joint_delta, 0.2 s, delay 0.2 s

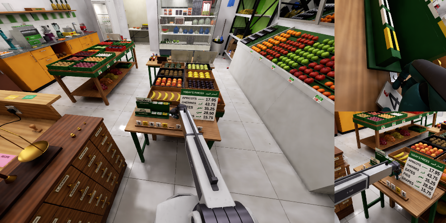R joints -5 78 247 19 -46 -51, 850 112 1, 10 -17 -98, 73 68 -4, 16, tips 17 22 105, 17 73 104, 7 32 75, -8 28 68, -17 31 59. Torso joints 653. Base. Camera 37 173 838, 73 1 -68, 2 -100 0

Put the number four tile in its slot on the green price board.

R495510497492491511493t500505498i500495499m500500498r500500497l500500500 B500500500
